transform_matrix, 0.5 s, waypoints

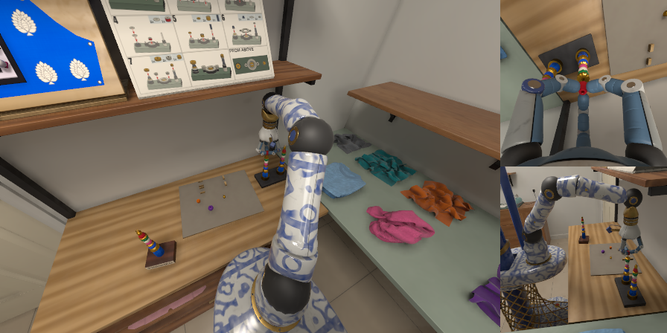R 545 -236 982, 0 0 -100, 78 62 0, 13, tips 0 -15 133, 11 7 133, -13 7 133. Base. Camera 14 115 1500, 65 -32 -69, -44 -90 0
matrix: -0.622 0.783 0.003 0.545 0.783 0.622 0.000 -0.236 -0.002 0.002 -1.000 0.982; gripper: 0.013; thumb: 0.000 -0.015 0.133; index: 0.011 0.007 0.133; middle: -0.013 0.007 0.133
base: 0.000 0.000 0.000

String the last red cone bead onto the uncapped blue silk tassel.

matrix: -0.622 0.783 0.003 0.545 0.783 0.622 0.000 -0.236 -0.002 0.003 -1.000 0.977; gripper: 0.000; thumb: 0.000 -0.011 0.131; index: 0.006 0.004 0.129; middle: -0.008 0.004 0.130
